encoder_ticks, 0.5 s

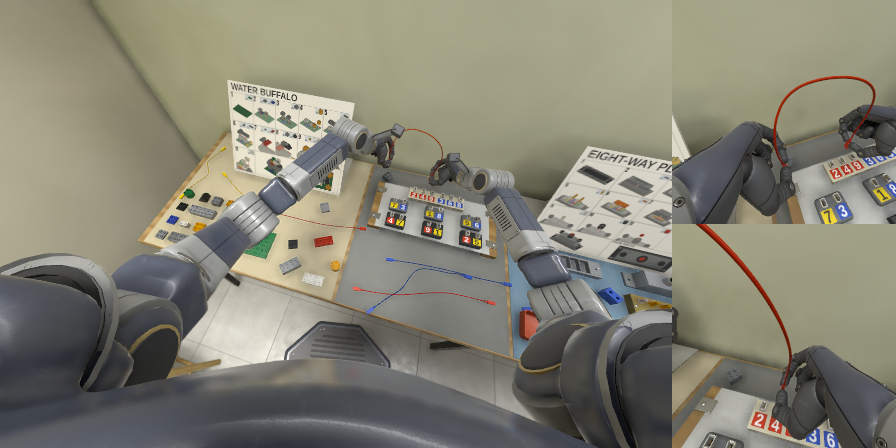R joints 50 48 -72 62 55 -35 28, 656 -264 118, 20 47 -86, 95 -29 6, 0, tips 19 35 107, 21 55 108, 6 45 63, -10 43 56, -22 42 51. L joints -5 55 -45 47 40 -46 34, 654 -114 180, -6 -47 -88, -99 17 -3, 0, tips 18 -34 107, 21 -54 108, 7 -45 63, -10 -43 56, -22 -42 51. Torso joints 649. Base. Camera 101 5 731, 49 5 -87, 9 -100 0
2622,2593,1234,2757,2676,1646,2369,0,19,35,107,21,55,108,6,45,63,-10,43,56,-22,42,51,1988,2677,1541,2586,2501,1525,2434,0,18,-34,107,21,-54,108,7,-45,63,-10,-43,56,-22,-42,51,649,0,0,2048

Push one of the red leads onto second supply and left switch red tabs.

2642,2654,1256,2858,2659,1536,2450,0,20,43,103,21,46,103,6,44,63,-10,43,56,-22,42,51,2002,2737,1552,2654,2505,1416,2474,0,21,-42,103,20,-47,104,7,-45,63,-11,-43,56,-21,-41,51,650,0,0,2048
